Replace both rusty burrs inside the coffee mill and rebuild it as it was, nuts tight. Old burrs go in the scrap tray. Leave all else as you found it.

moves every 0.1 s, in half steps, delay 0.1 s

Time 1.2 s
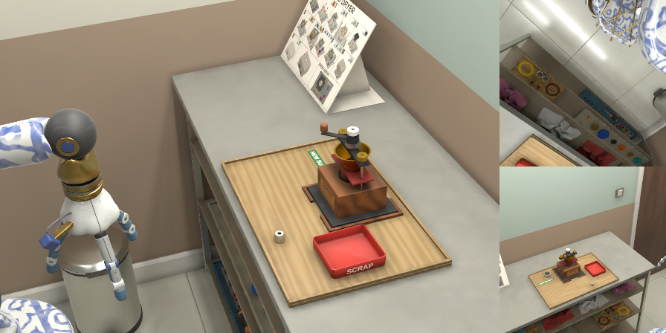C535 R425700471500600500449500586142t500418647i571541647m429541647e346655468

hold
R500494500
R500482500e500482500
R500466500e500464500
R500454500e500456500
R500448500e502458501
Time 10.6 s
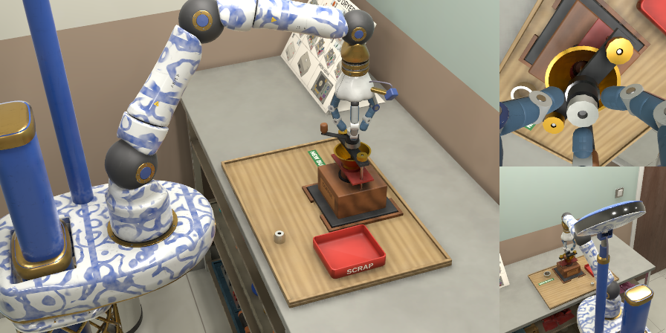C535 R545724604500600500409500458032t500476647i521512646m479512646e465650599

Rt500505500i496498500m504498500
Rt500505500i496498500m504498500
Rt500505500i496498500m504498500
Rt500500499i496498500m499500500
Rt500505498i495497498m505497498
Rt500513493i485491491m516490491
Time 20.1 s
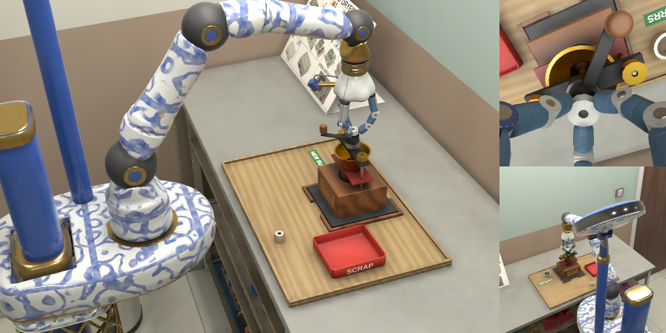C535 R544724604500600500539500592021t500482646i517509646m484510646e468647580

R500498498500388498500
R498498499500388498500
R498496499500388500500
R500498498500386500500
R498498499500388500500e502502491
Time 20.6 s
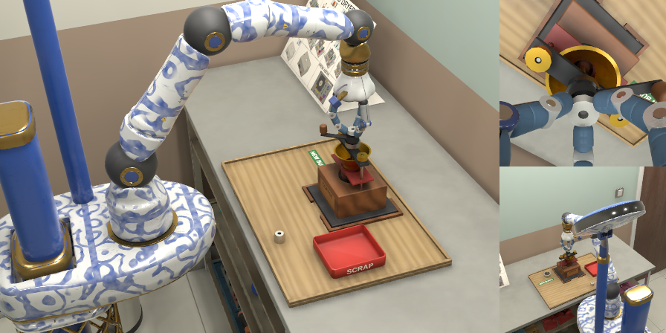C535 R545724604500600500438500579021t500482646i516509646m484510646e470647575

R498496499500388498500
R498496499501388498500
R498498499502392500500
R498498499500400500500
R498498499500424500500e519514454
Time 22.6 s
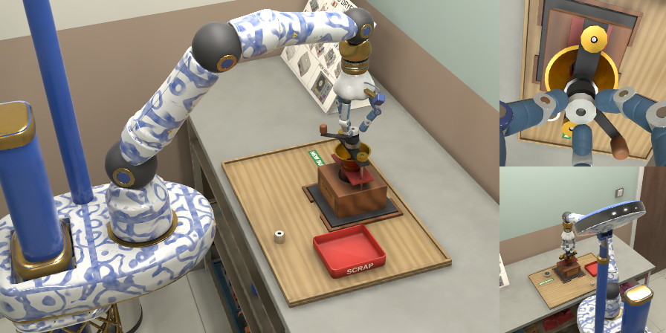C535 R544723603500600500402500521030t500476646i519510646m479511646e473649566

R500500500500610502500t500499501i503502501m499501501
R500500500500608502500t500499500m499501501
R500500500499608502500
R500500500499608502500t500499500
R500500502500608500500
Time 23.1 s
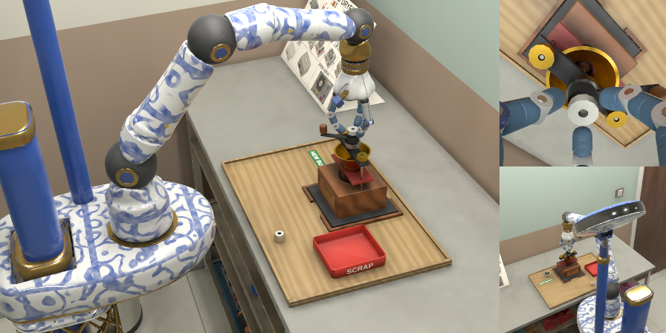C535 R544723603500600500469500595034t500475646i522512646m478512647e471648571

R500500500500608500500
R500500500500608502500
R500500500500610502500
R500500500498608500500
R500500500498608500500
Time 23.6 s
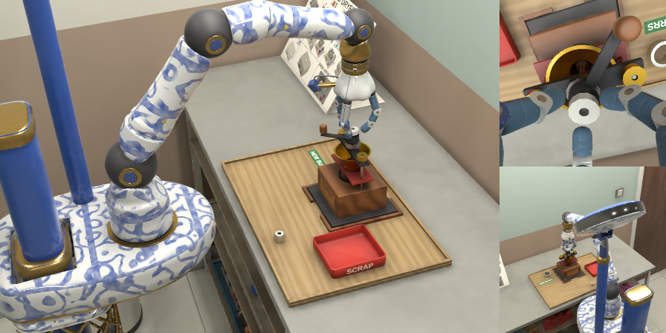C535 R544723603500600500566500575035t500474647i522512646m478512647e469647576

R500500500500608502500
R500500500500608502500
R500500500500608500500
R500500500500608500500
R498500500500608502500
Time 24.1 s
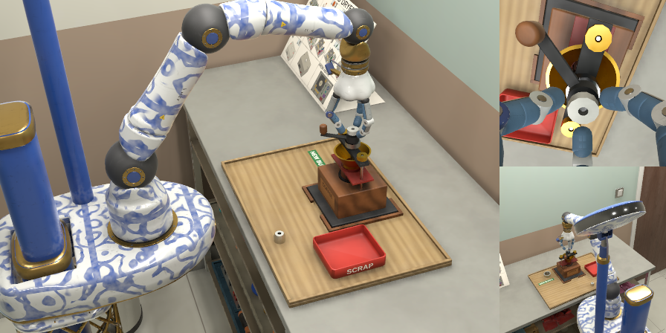C535 R544723604500600500598500482035t500474647i522512646m478512647e468647581

R500500500500610502500
R500500500498610500500
R500500500498608500500
R500500500500608500500
R500500500500608500500
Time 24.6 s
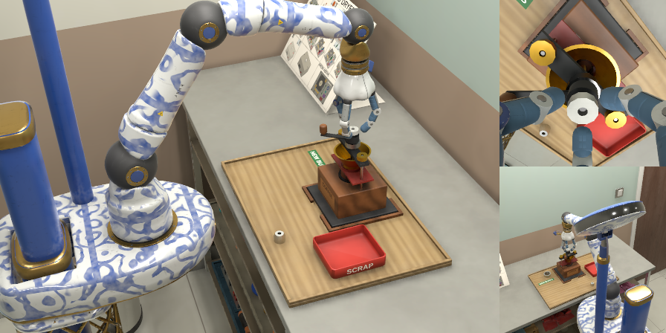C535 R544723604500600500534500406035t500474647i522512646m478512647e467647585

R500500500500608500500e498500509
R500500500500608500500
R500500498500608500500
R498500500500608500500
R500500500500608502500
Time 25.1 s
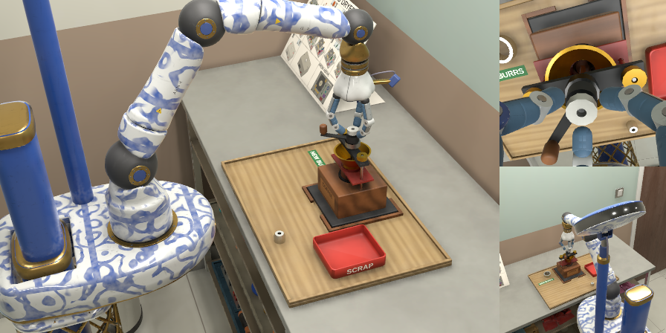C535 R544723603500600500437500422035t500474647i522512646m478512647e465647589

R500500500500602502500
R500502500498594500500e496506526
R500502500498572500500e493514551
R500500500500546500500e491522570
R500498502500520500500
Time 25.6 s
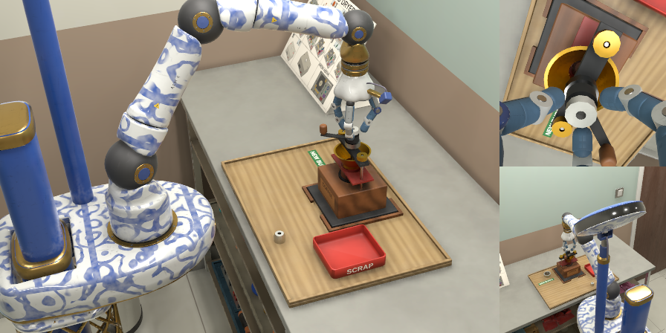C535 R544724604500600500401500487035t500474647i522512646m478512647e464650600

hold
R501498496
R500498498500500500500
Rt500503500i498499500m503499500
R500500500t500505500i496498500m505498500
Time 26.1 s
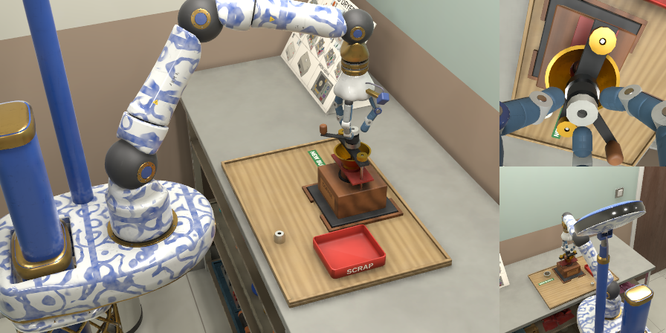C535 R544723603500600500401500490034t500475647i522512646m478512647e464651601

Rt500505500
Rt500505500i496498500m504497500
Rt500505500i496498500m504497500
Rt500503500i496498500m505497500
Rt500501499i499500499m502499499
Rt500505497i494497497m507496496
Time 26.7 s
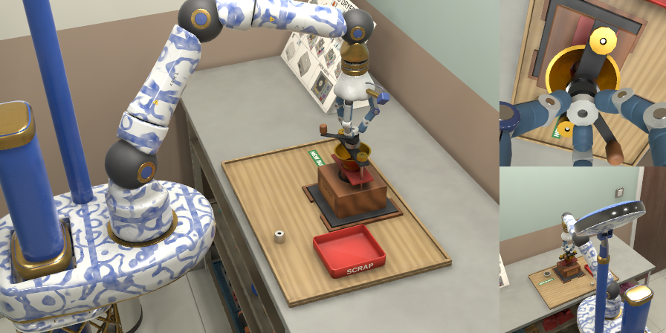C535 R544723604500600500401500489022t500481646i517510646m483510647e464651601

Rt500510495i489494494m512493493
Rt500512495i486492493m514492492
R500498498500498500500
R500498498500484500500
R500498498500464500500i488492494m514492493
R500498498500436498500
R500498498500412498500
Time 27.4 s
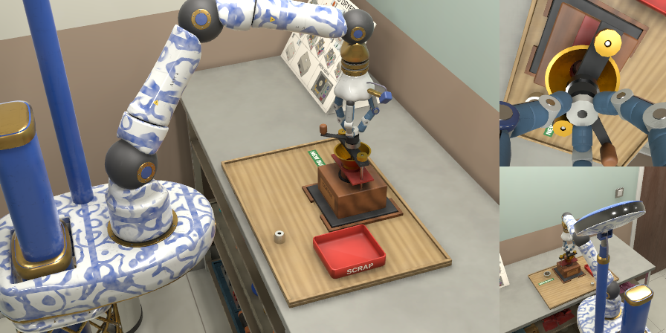C535 R544724603500600500405500470021t500481646i515509646m483509646e464650599

R500500500500398500500
R500500500500390500500
R500498500500388500500
R500498498500388500500
R500500498500388500500
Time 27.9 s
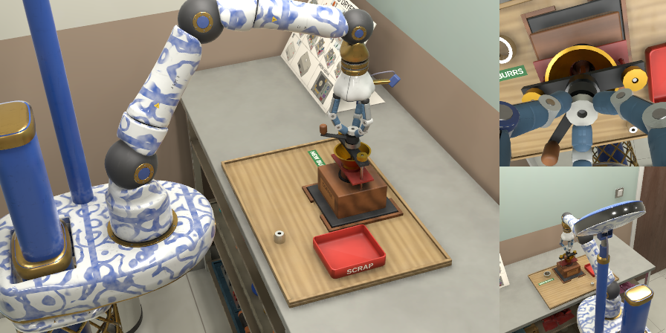C535 R544723604500600500474500403021t500481646i516509646m484509646e465648594

R500500498502388500500e501496487
R500500500502386500500
R500500500500386498500
R500500500500388498500
R500500498500388500500
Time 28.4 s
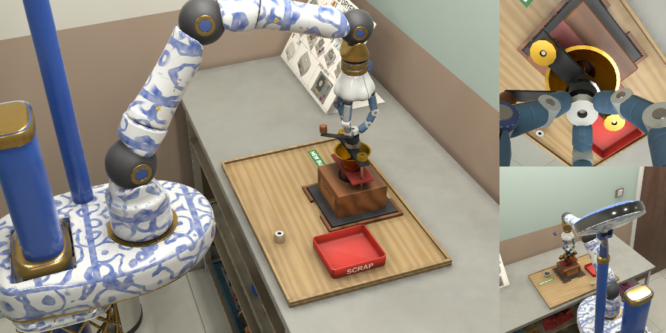C535 R544723604501600500573500431021t500481646i516509646m484509646e466647589

R500500498500388500500
R500500500500388500500
R500500500500388500500
R500500500500388500500
R500500498500388500500
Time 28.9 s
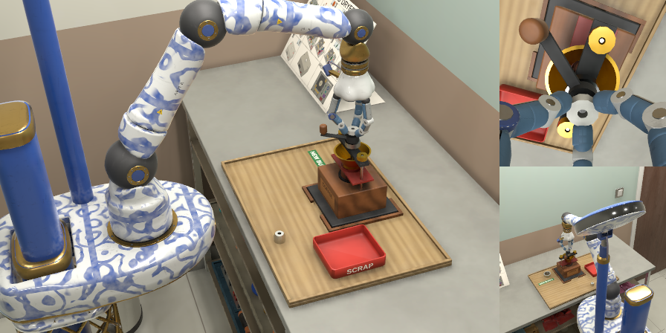C535 R544723604500600500595500531021t500481646i516509646m484509646e467647584

R500500498500388500500
R500500500500388500500
R500500500500386500500
R500500500502388500500
R500500500502388500500
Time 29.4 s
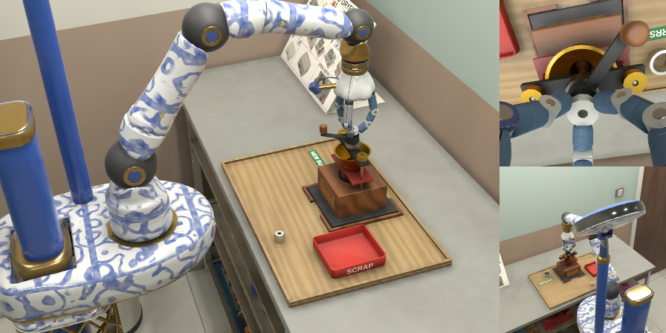C535 R544723604500600500519500598021t500482646i516509646m484509646e469647580

R500500498500388498500
R500500500500386498500
R500500500500388500500i487491493m513492493
R500500500502388500500
R500500500501388498500
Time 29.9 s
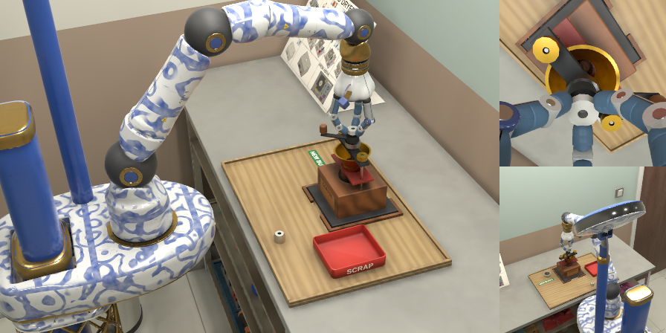C535 R544723604500600500423500564021t500482646i516509646m484509646e470647575

R500500500500388498500
R500500500500392500500
R500500500500400500500
R500502500502424500500e516512459
R500500498502452500500e527522435
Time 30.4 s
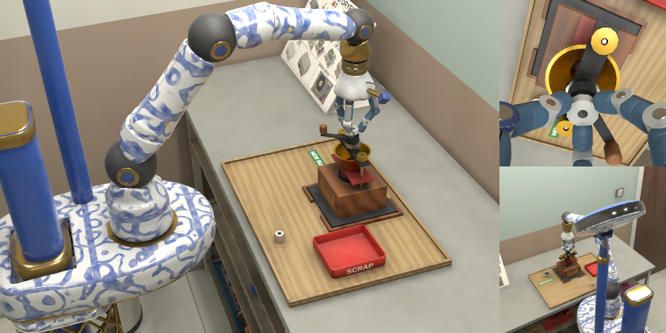C535 R544723604500600499404500471021t500482646i516509646m484509646e473649568

R500500498502478500500e519518454
R500500500
R500500500500500500500
Rt500507497i492494496m510495496
Rt500506498i494495497m507496497
R500498500t500502499i498498499m503499499
Rt500499500i501500500m500500499
R500498500500506500500i501501500m499500500
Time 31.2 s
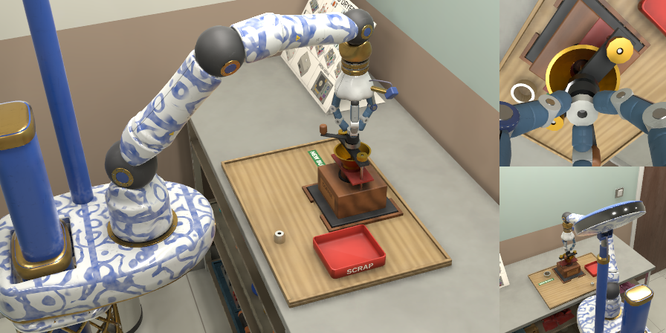C535 R545723604500600500410500456023t500481647i517509647m483509647e475651563

R500496500500516500500t500498500i501501500m499501500
R500496500500542500500t500498500i502501500m498501500
R500498500500568500500t500495500i504502500m496503500
R500498500500590502500i504502500m496502500
R500500500499604502500i503502500
